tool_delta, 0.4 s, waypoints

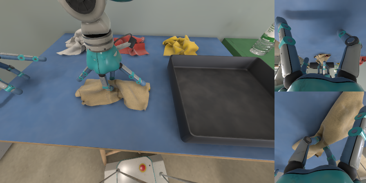R -80 244 220, 1 100 -1, -9 -1 -100, 1, tips 0 -6 122, 99 0 106, 0 9 123, -99 0 105. L -352 233 217, 46 89 -3, -58 32 75, 109, tips 0 61 123, 93 0 112, 0 -61 123, -95 0 109. Base. Head -9 52. Camera 278, 0 79 62, 100 0 0

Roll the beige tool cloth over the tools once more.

R500500500500500500558t500464499i498500502m500531499r503500503 L500500500500500500501t500500500i503500497m500500500r499500500 B500500500
